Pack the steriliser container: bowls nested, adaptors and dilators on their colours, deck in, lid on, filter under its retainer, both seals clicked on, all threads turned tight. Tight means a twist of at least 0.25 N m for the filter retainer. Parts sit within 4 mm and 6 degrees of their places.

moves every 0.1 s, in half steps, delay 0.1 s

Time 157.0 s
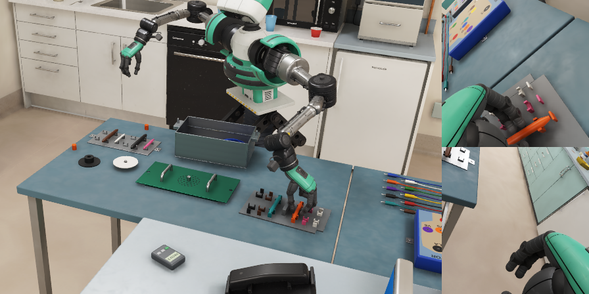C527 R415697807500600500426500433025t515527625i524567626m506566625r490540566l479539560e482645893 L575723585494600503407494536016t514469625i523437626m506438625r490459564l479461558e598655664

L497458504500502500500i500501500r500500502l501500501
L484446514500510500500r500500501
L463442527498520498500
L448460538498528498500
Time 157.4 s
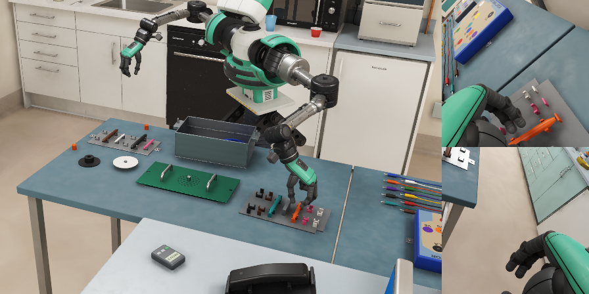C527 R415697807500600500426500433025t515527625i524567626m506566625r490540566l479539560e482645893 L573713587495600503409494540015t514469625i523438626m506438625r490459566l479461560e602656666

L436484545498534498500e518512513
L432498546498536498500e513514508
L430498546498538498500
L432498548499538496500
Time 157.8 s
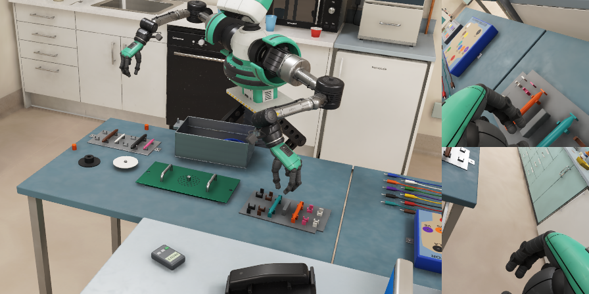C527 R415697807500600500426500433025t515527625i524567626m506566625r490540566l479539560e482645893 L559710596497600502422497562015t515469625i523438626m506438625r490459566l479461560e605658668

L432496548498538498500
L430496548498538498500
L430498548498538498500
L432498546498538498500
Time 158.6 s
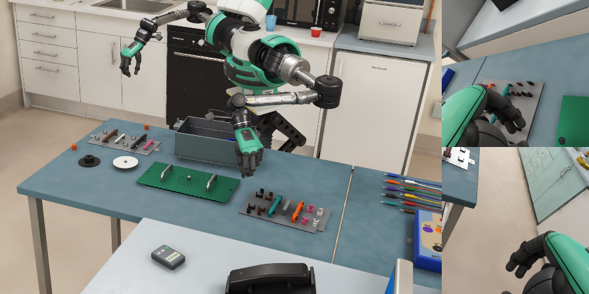C527 R415697807500600500426500433025t515527625i524567626m506566625r490540566l479539560e482645893 L529709617502600498467502594015t515469625i523438626m506438625r490459566l479461560e601655666

L432498548500538498500
L430496546500538498500
L432496546498536498500
L432496548498536498500
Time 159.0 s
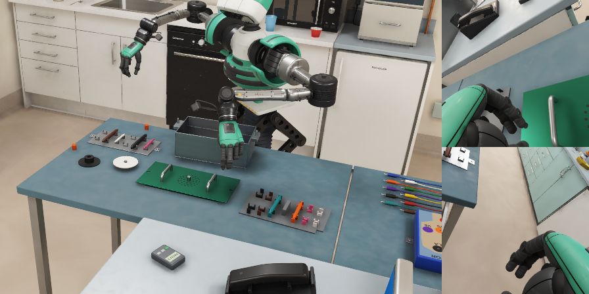C527 R415697807500600500426500433025t515527625i524567626m506566625r490540566l479539560e482645893 L514708627504600497494503600015t515469625i523438626m506438625r490459566l479461560e595653663

L432496548498538498500
L430496548498538500500e466484487
L430498548498538500500e463480488
L432496548496538499500e461480488
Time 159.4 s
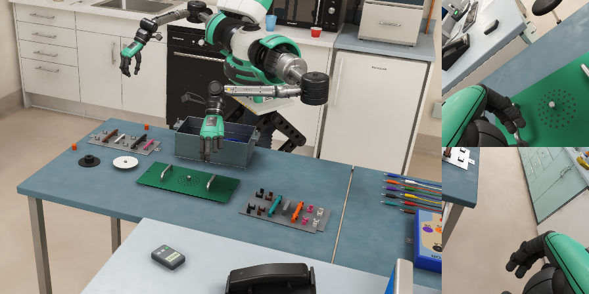C527 R415697807500600500426500433025t515527625i524567626m506566625r490540566l479539560e482644893 L499708638504600494522505597015t515469625i523438626m506438625r490459566l479461560e587650660

L434498548496538501500e463482490
L432496546498538502500
L430494546498536502500
L432496548498536502500
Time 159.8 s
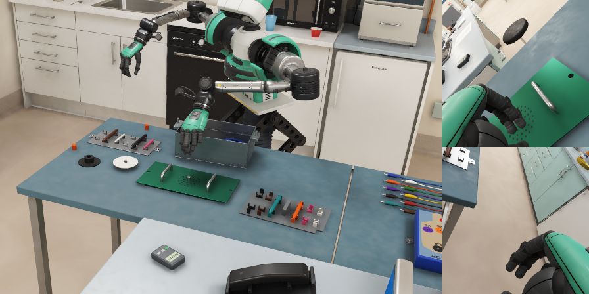C527 R415697807500600500426500433025t515527625i524567626m506566625r490540566l479539560e482645893 L485707648502600491549507587015t515469625i523438626m506438625r490459566l479461560e578646659

L432496548497538504500
L432498548497538504500
L432496548497538504500
L432496548497538504500e455486501
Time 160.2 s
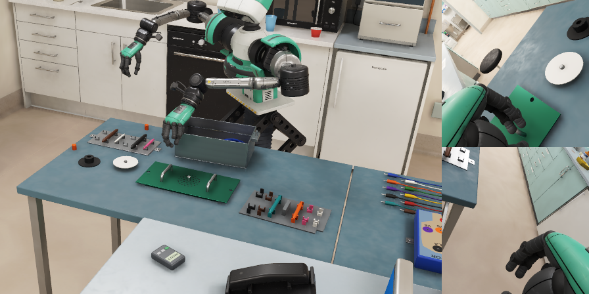C527 R415697807500600500426500433025t515527625i524567626m506566625r490540566l479539560e482645893 L470706658498599488571510570015t515469625i523438626m506438625r490459566l479461560e569644658

L434496548497538504500e455484503
L434496548497536504500
L432496546497536504500
L432496546497538504500
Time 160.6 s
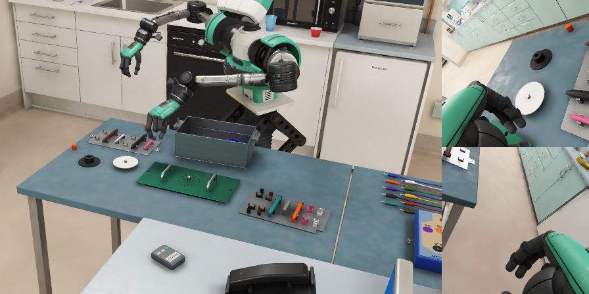C527 R415697807500600500426500433025t515527625i524567626m506566625r490540566l479539560e482645893 L455706669493599488587512548015t515469625i523438626m506438625r490459566l479461560e558641659

L432498548497538504500
L432496548497538504500e445492514
L432496548497538504500e447490516
L432496546497538504500e447494518
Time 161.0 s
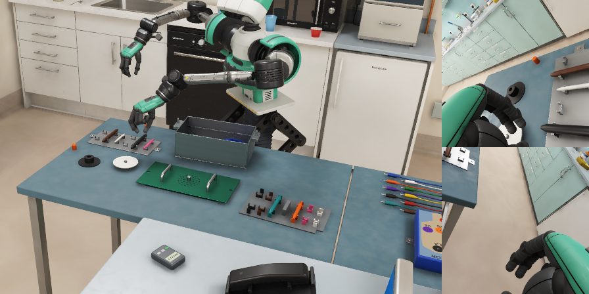C527 R415697807500600500426500433025t515527625i524567626m506566625r490540566l479539560e482645893 L440705679487599489597515522015t515469625i523438626m506438625r490459566l479461560e547640662

L434496548497538504500e446498520
L434496548497536504500e446494524
L432496546497536504500
L432498546498538502500
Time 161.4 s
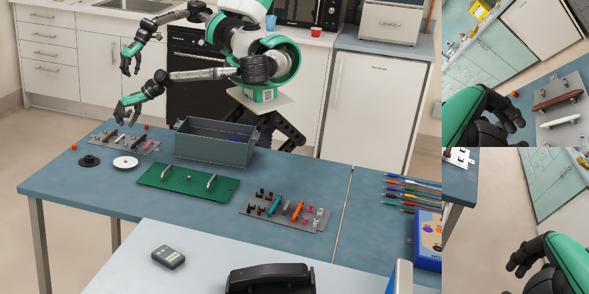C527 R415697807500600500426500433025t515527625i524567626m506566625r490540566l479539560e482645893 L426705689482598490598517494015t515469625i523438626m506438625r490459566l479461560e534639667

L436504547498538502500
L450528537500530502500
L466554525500520502500
L482558511500510502500e480532513
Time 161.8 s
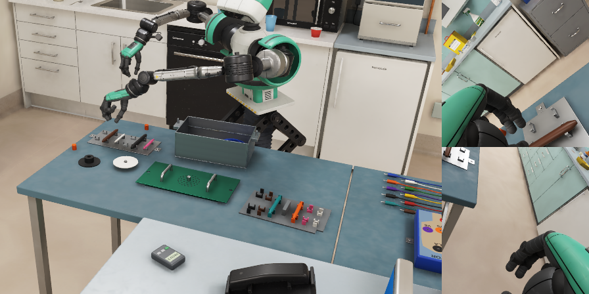C527 R415697808500600500426500433025t515527625i524567626m506566625r490540566l479539560e482645893 L413709698480598494594518471015t515469625i523438626m506438625r490459566l479461560e524645673

L496546501e489518506
L500524498
L502508500
hold
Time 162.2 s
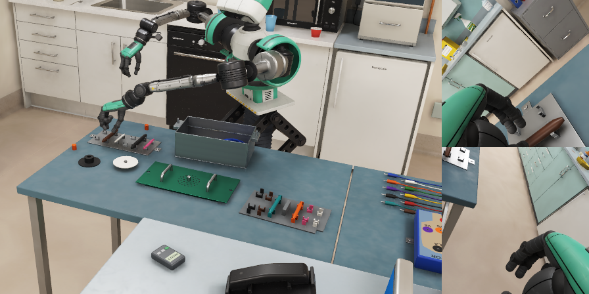C527 R415697807500600500426500433025t515527625i524567626m506566625r490540566l479539560e482645893 L412717699479598494593519468015t515469625i523438626m506438625r490459566l479461560e522648674

hold
hold
hold
L500514500t500504500i500496500m500496501
L500528500498500500500
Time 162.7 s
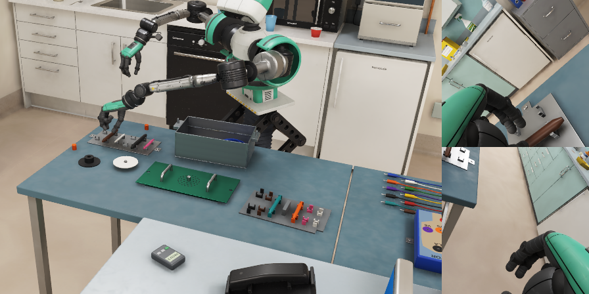C527 R415697807500600500426500433025t515527625i524567626m506566625r490540566l479539560e482645893 L412718699478597494593519468017t514470625i523437626m506437625r490459566l479461560e522648674

L502532500m500497500
L502526498498500500500
L500514498
L500504500
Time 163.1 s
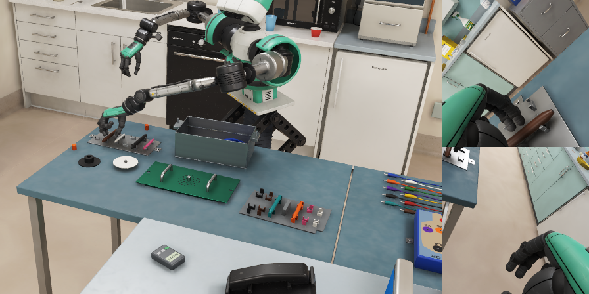C527 R415697807500600500426500433025t515527625i524567626m506566625r490540566l479539560e482645893 L412723699479597493593518468023t514472625i523434626m506434625r490459566l479461560e521651674

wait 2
Lt501496500i500504500m500502500
Lt501493500i500507500m500505500
Li500507499
L500494498t500495500i500507499m500505500
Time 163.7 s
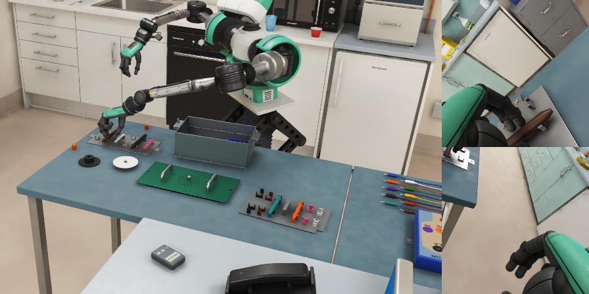C527 R415697807500600500426500433025t515527625i524567626m506566625r490540566l479539560e482645893 L412723699479597493593518468014t515468625i523439626m506438625r490459566l479461560e521651674

L500476498t500499500m500505500
L500452500i500501500m500505500
L500424500t500496499i500502500m500501500e511460496
L502404502t501490497i499503499m500501499r500500499l500499499
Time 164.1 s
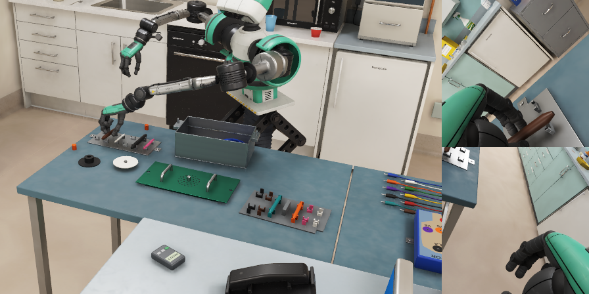C527 R415697807500600500426500433025t515527625i524567626m506566625r490540566l479539560e482645893 L412717699479597493593518468011t515468625i524442626m506442626r490459566l479461560e522646674

L502390502t501487496i499506498m500503498r500500497l500500498
L506392499t501486496i499507497m499505497l501500497
L523400485500500498500m499506497r500500497l501500497e526462488
L543418468499500496500t501488496r500500497e546462479
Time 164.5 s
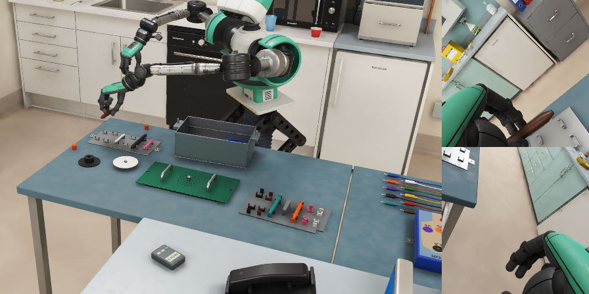C527 R415697807500600500426500433025t515527625i524567626m506566625r490540566l479539560e482645893 L412694698479597493593518468009t515466624i524442626m506441625r490460563l479461557e527638672

L566456452r500500497l500500498
L580494440499502496500
L587518433499502494500r500500497l500500498
L587524433499502494500e584512464
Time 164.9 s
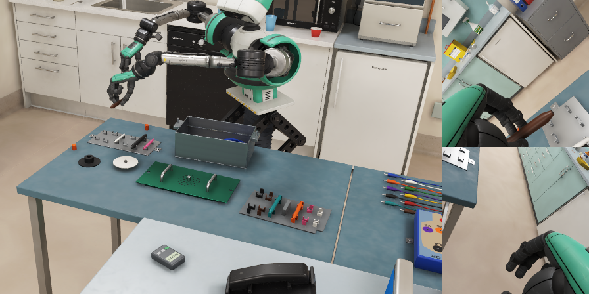C527 R415697807500600500426500433025t515527625i524567626m506566625r490540566l479539560e482645893 L427687687481598491593515467009t515466624i524443625m506441625r491460560l479461555e542637664

L587524435499500494500r499499497l500499498
L589524435499500494500
L589524433499502494500
L589524433499502496500r500499499l500499499
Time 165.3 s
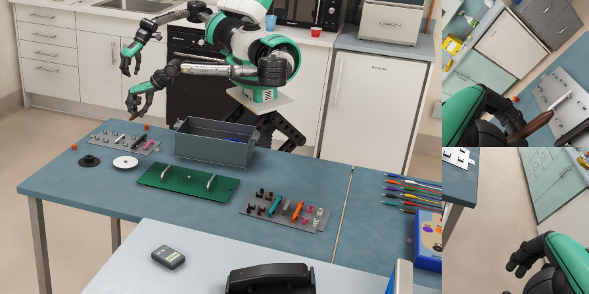C527 R415697807500600500426500433025t515527625i524567626m506566625r490540566l479539560e482645893 L446692673485598490594511467009t515466624i524443625m506441625r490459557l479460552e561641659

L587524435499502496500
L587524435499502494500
L587522437499502494500t502488496r500498499l500499499
L587520435499500494500
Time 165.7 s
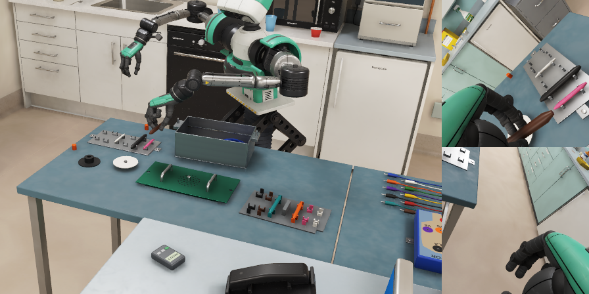C527 R415697807500600500426500433025t515527625i524567626m506566625r490540566l479539560e482645893 L465696659487599489594508466009t515466624i524443625m506441625r490458556l478459551e578647658

L587522435499500494500
L587522437499502494500
L587522437499502496500
L587522435499500496500
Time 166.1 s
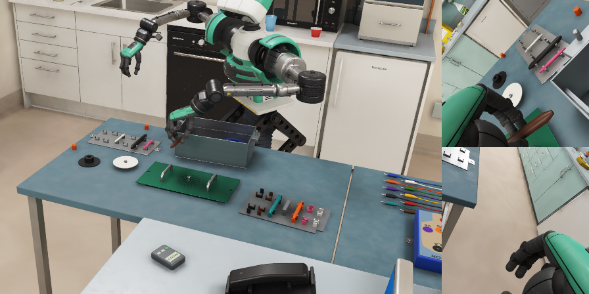C527 R415697807500600500426500433025t515527625i524567626m506566625r490540566l479539560e482645893 L483701645491599488593505465009t515466624i524443625m506441625r490457556l478458551e592651662

L587522435499500496500
L587520437499502494500
L587522437499502494500e533514519
L587522435499502496500e530514517
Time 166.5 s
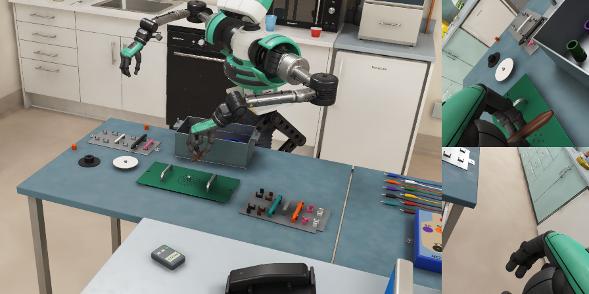C527 R415697807500600500426500433025t515527625i524567626m506566625r490540566l479539560e482645893 L502706631494599487593501464009t515466624i524443625m506441625r490457556l478458551e601654666

L587522435499500496500e524512516
L585518434499500496500e518510513
L587520437499502496500
L587522437499502494500
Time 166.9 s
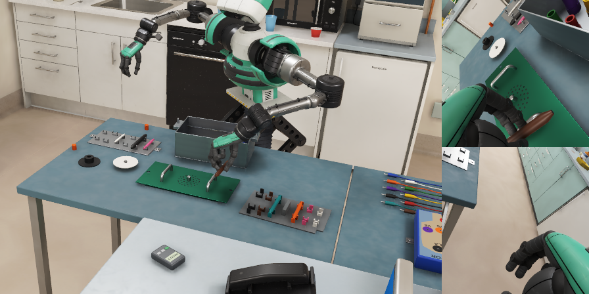C527 R415697807500600500426500433025t515527625i524567626m506566625r490540566l479539560e482645893 L521710617496599486593498464009t515466624i524443625m506441625r490457556l478458551e605657668

L585522436497500493500
L583520436497500495500
L580520440499500496500
L573518447499502496500
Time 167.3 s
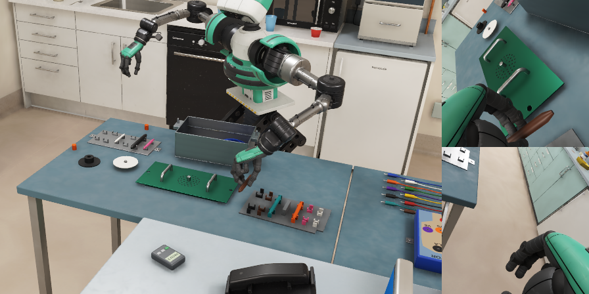C527 R415697807500600500426500433025t515527625i524567626m506566625r490540566l479539560e482645893 L540715603500599485593495463009t515466624i524443625m506441625r490457556l478458551e604656667

L555514458
L539508470498500498500
L519504485
hold
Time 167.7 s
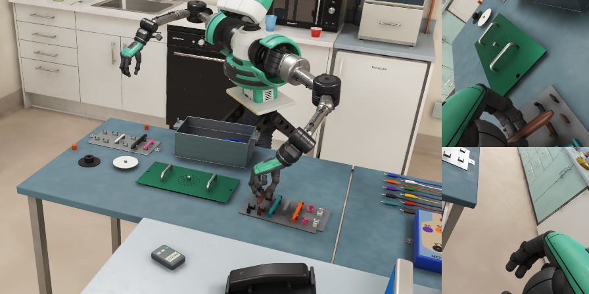C527 R415697807500600500426500433025t515527625i524567626m506566625r490540566l479539560e482645893 L551718595502599484593493463009t515466624i524443625m506441625r490457556l478458551e601655666

hold
hold
L500504500496496499500
L498510502494494499500
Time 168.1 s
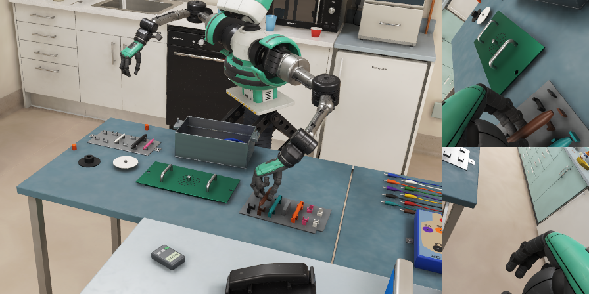C527 R415697807500600500426500433025t515527625i524567626m506566625r490540566l479539560e482645893 L551718595502599484593492463009t515466624i524443625m506441625r490457556l478458551e602655666

L500516502496494499500
L500518502
L500518500
L498514500
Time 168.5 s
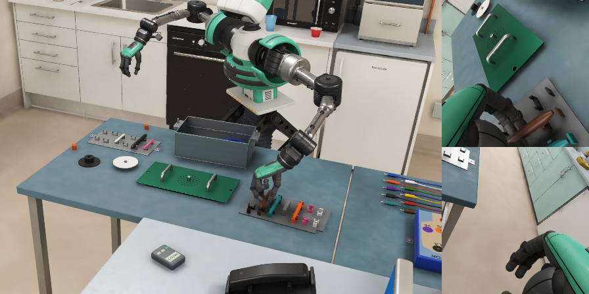C527 R415697807500600500426500433025t515527625i524567626m506566625r490540566l479539560e482645893 L551722595503598482594491466009t515466624i524443625m506441625r490457556l478458551e603656667

hold
hold
L502500500
hold
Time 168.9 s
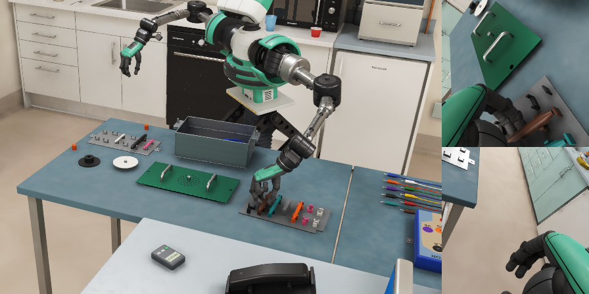C527 R415697807500600500426500433025t515527625i524567626m506566625r490540566l479539560e482645893 L551723595503598481594491466009t515466624i524443625m506441625r490457556l478458551e603656666

Lt502491498i498505498m500505498
L500498500t501497499i499502499m500502499
Lt500501500i500499500m500499500
Lt500501500i501499500m500498500
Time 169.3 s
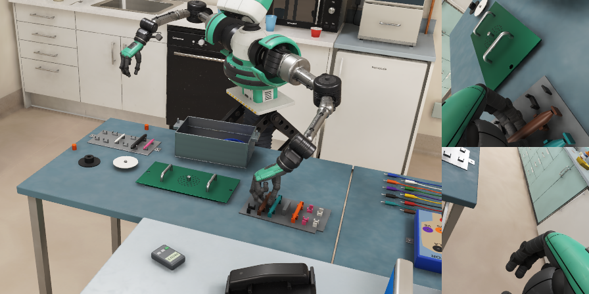C527 R415697807500600500426500433025t515527625i524567626m506566625r490540566l479539560e482645893 L551723595503598481594491466010t515467624i524442625m506441625r490457556l478458551e603656666

L500494502t500501500i501498500m500498500
L500476502t500502500i500498500m500497500
L495458507502500502500t500503500i500497500m500497500
L472452526t500502500i500496500r500501502l500501501
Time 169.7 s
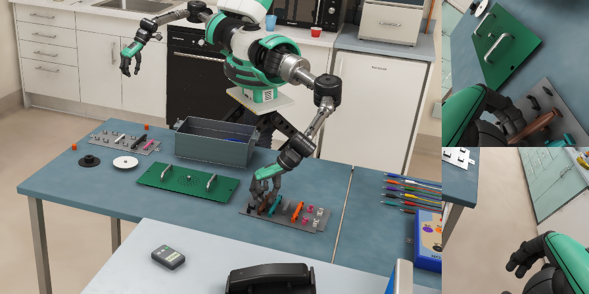C527 R415697807500600500426500433025t515527625i524567626m506566625r490540566l479539560e482645893 L551720595503598482594491466015t515469624i524440625m506438625r490457556l478458551e604656667

L448458549504500503500i500497500r500504504l501503503e520508513
L429470564506500503500r500501505l500501504e518512513
L423478569505500505500r500501503l501501503
L420484571505500505500r500499504l501500505
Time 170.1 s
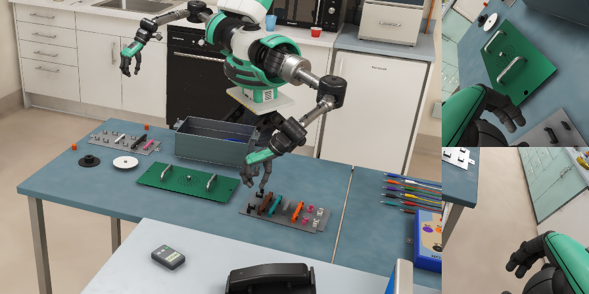C527 R415697807500600500426500433025t515527625i524567626m506566625r490540566l479539560e482645893 L539712606500599484594495466019t515470624i524436625m506436625r490459560l478460554e608657670

L420484573508500503500
L420484575507500505500r500500503l500500504
L420484573505500505500r500500502l500500502
L420482571505498505500
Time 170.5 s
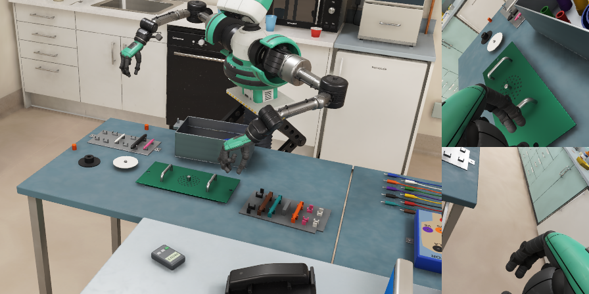C527 R415697807500600500426500433025t515527625i524567626m506566625r490540566l479539560e482645893 L521709622497599488594499466019t515470624i524436625m506436625r490459564l479461559e607656669

L418482572507498505500r500501501
L418484572507500505500
L420484573505500505500r500501501
L420484573505500505500
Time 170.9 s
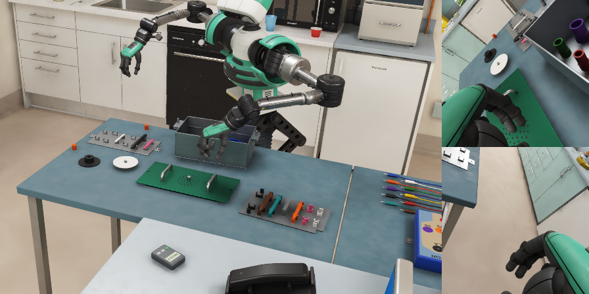C527 R415697807500600500426500433025t515527625i524567626m506566625r490540566l479539560e482645893 L503705638494600493594504467019t515470624i524436625m506436625r490460565l479461559e602654666

L418482572505500505500
L418482572505500505500
L420484573505500507500
L420484573505500507500e446484480
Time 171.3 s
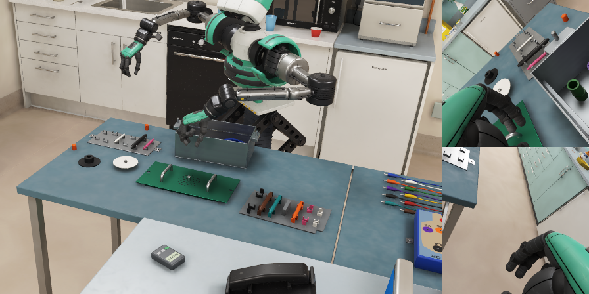C527 R415697807500600500426500433025t515527625i524567626m506566625r490540566l479539560e482645893 L486702654491600497594508467019t515470624i524436625m506436625r490460566l479461559e592652662

L420484573505498505500e440478481
L418482572505498505500e434472484
L418484570505500505500
L418484570507500507500
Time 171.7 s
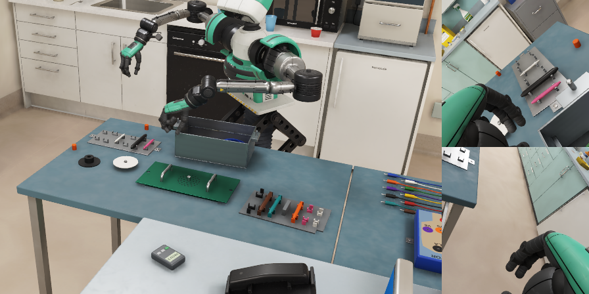C527 R415697807500600500426500433025t515527625i524567626m506566625r490540566l479539560e482645893 L468698669487599501594512468019t515470624i524436625m506436625r490460566l479461559e578647658

L422492571
L432518562503500505500
L446550548503500505500
L469574528
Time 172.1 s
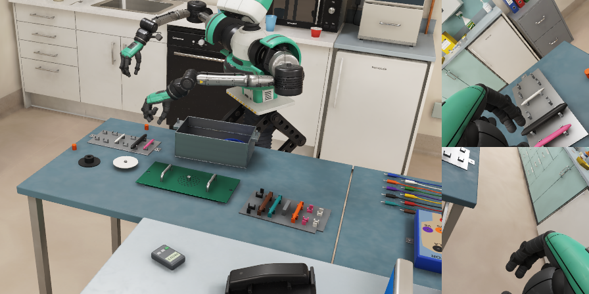C527 R415697807500600500426500433025t515527625i524567626m506566625r490540566l479539560e482645893 L452700684484599505593516468019t515470624i524436625m506436625r490460566l479461559e563645658

L489582508502498502500e478516501
L500570500
L502548498
L502526498
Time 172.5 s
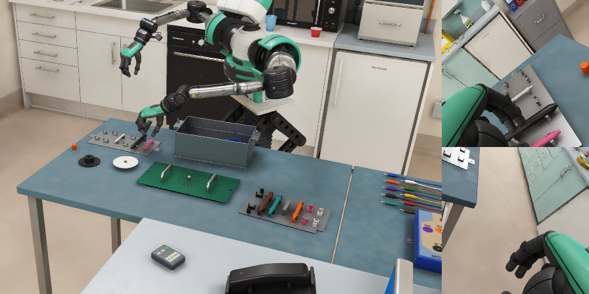C527 R415697807500600500426500433025t515527625i524567626m506566625r490540566l479539560e482645893 L450715686483598506593518469019t515470624i524436625m506436625r490460566l479461559e559648658

hold
L500500500
hold
L500502500
L500514500
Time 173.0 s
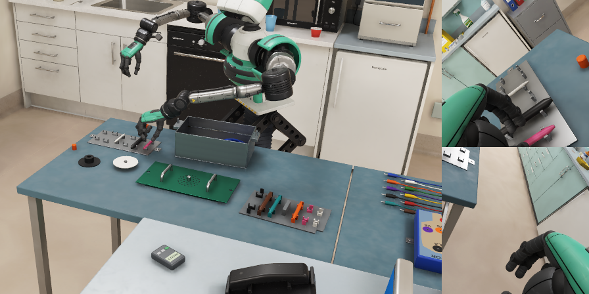C527 R415697807500600500426500433025t515527625i524567626m506566625r490540566l479539560e482645893 L450717686483598506593518469019t515470624i524436625m506436625r490460566l479461559e559649658

L500526500
L500528498
L500524498500502500500
L502514500
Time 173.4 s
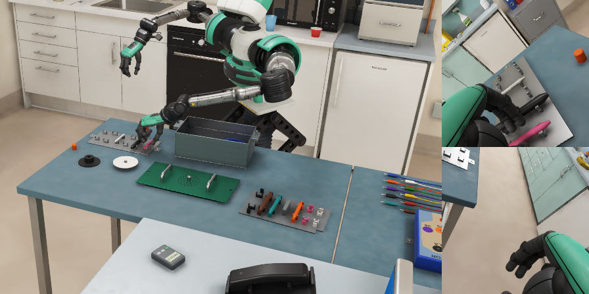C527 R415697807500600500426500433025t515527625i524567626m506566625r490540566l479539560e482645893 L450722686483598506593518469019t515470624i524436625m506436625r490460566l479461559e557651658

hold
L500500500
L500500500
Lt500497500i499503500m500503500
Lt500495500i499505500m500505500
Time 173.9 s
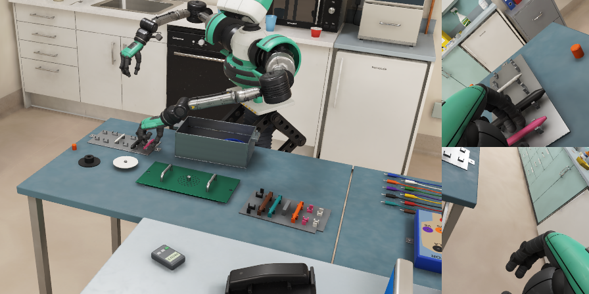C527 R415697807500600500426500433025t515527625i524567626m506566625r490540566l479539560e482645893 L450723686483598506593518468019t515470624i524436625m506436625r490460566l479461559e557651658

Lt500495500i500505500m500505500
Lt500495500i500505500m500505500
Lt500495500i500505500m500505500
Lt500497500i500505500m500505500
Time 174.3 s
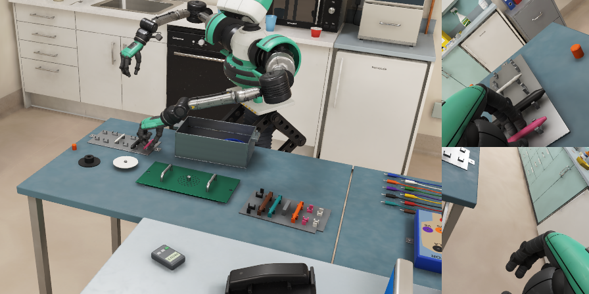C527 R415697807500600500426500433025t515527625i524567626m506566625r490540566l479539560e482645893 L450723686483598506593518468007t515465625i524442626m506442626r490460566l479461559e557651658

Lt500497499i500502499m500501499
L500500500t501492497i499503498m500503498r500500498l500500499
Lt501487496i498505498m500505497r500500497l501500497
Lt501488496
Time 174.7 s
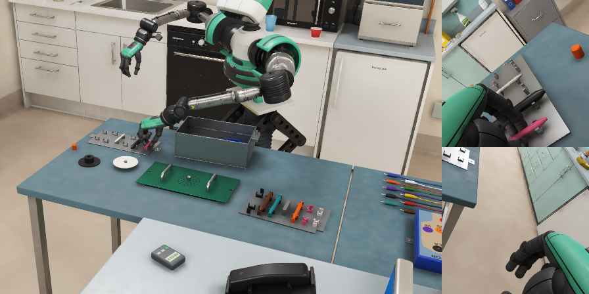C527 R415697807500600500426500433025t515527625i524567626m506566625r490540566l479539560e482645893 L450723686483598506593518468005t515464624i524443625m507443625r490460565l479461559e557651658

Lt501488496i499506498m499506497r500500497l501500497
Lr500500497
L500496500r500500497l500500498
L500476500r500500497l500500498
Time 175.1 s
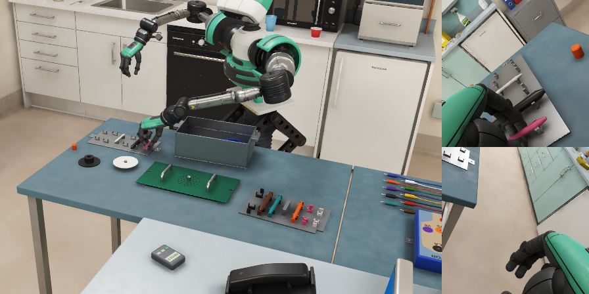C527 R415697807500600500426500433025t515527625i524567626m506566625r490540566l479539560e482645893 L450723686483598506593518468004t515463624i524443625m506444625r490460561l479461555e557651658

L500452500
L500426500r500499497l500499498e512472500
L502408498
L507396497500498500500
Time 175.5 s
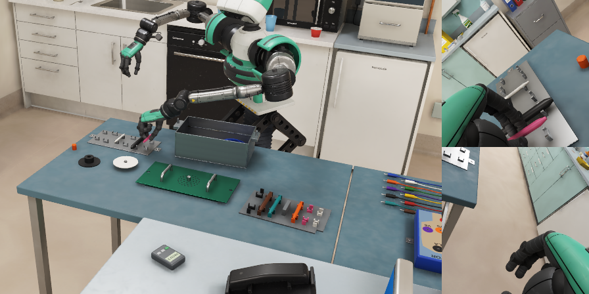C527 R415697807500600500426500433025t515527625i524567626m506566625r490540566l479539560e482645893 L449711686483598506593518468004t515463624i524444625m506444625r491460558l479460553e560646658

L513400492500492500500r499499499l500499499
L530424478500480498500
L546456465500470498500
L553484458500464498500r500498499l500499499
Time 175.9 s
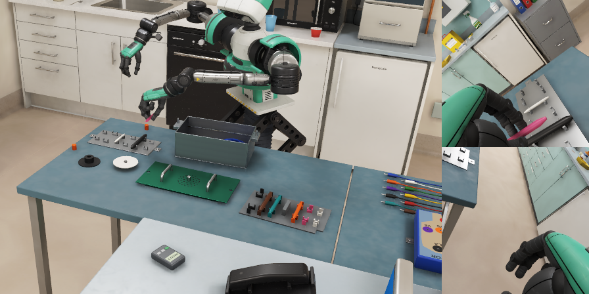C527 R415697807500600500426500433025t515527625i524567626m506566625r490540566l479539560e482645893 L454693683483598504596518478004t515463624i524444625m506444625r490459557l478459552e569643658

L555502456500464498500
L557510456500464498500
L555512456500462498500
L555510458500462498500
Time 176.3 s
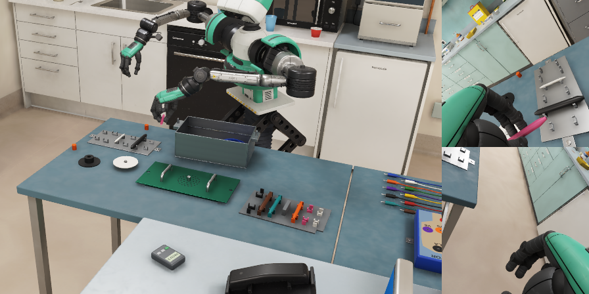C527 R415697807500600500426500433025t515527625i524567626m506566625r490540566l479539560e482645893 L466694673483599500598517504004t515463624i524444625m506444625r490457556l478458551e583647659

L555510458500462498500
L557510456500462498500
L557510456500464498500
L555510458500464498500
